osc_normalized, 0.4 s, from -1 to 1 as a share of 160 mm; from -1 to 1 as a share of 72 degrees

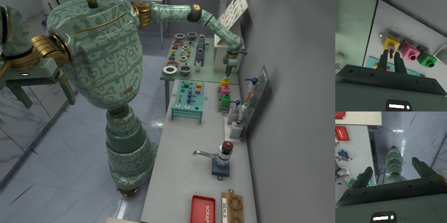R 279 -361 522, 0 0 -100, -72 -69 -1, 110. L 422 599 151, 1 0 -100, 64 -77 0, 19. Base. Camera 782 -453 880, -44 53 -72, 78 63 -1

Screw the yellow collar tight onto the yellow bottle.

[0.000, 0.000, 0.000, 0.000, 0.000, 0.000, -1.00, -0.043, -0.025, 0.281, 0.000, 0.000, 0.082, 0.66, 0.000, 0.000, 0.000]
